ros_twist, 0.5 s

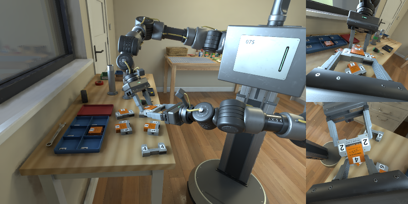R 539 -319 110, 0 58 -81, 100 -1 0, 45. L 539 -252 117, 0 -97 -25, -100 0 0, 89. Camera 1023 125 445, -69 -58 -43, -65 76 3

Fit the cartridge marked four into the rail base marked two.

right_twist: {linear: {x: 0.000, y: 0.000, z: 0.000}, angular: {x: 0.00, y: 0.00, z: 0.00}}
right_gripper: {position: 0.035}
left_twist: {linear: {x: 0.000, y: 0.000, z: 0.000}, angular: {x: 0.01, y: 0.00, z: 0.00}}
left_gripper: {position: 0.088}
